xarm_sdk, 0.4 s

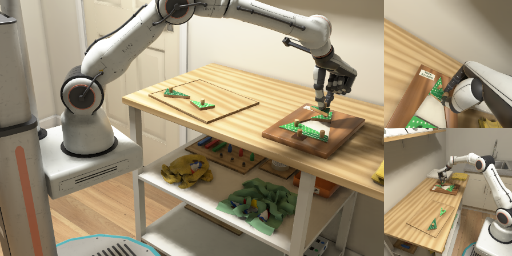R 766 -327 93, -1 -2 -100, 100 -2 -1, 2, tips 21 49 176, 23 80 179, 9 64 89, -14 60 79, -31 59 72. Camera -398 -1090 639, 55 71 -44, 79 -61 1
arm.set_servo_cartesian([766.3, -327.4, 93.3, -179.6, 1.0, 89.1])
arm.set_gripper_position(14)
arm.move_thumb(21.0, 48.7, 176.4)
arm.move_index(22.6, 80.2, 178.5)
arm.move_middle(9.5, 64.3, 89.0)
arm.move_ring(-14.1, 60.3, 79.4)
arm.move_little(-30.9, 59.1, 72.0)

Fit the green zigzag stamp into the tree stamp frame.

arm.set_servo_cartesian([768.2, -334.1, 67.3, -179.7, 0.5, 91.5])
arm.set_gripper_position(4)
arm.move_thumb(23.0, 58.7, 173.4)
arm.move_index(23.5, 71.2, 175.4)
arm.move_middle(9.4, 64.2, 88.8)
arm.move_ring(-14.3, 60.6, 78.9)
arm.move_little(-30.2, 58.7, 72.6)
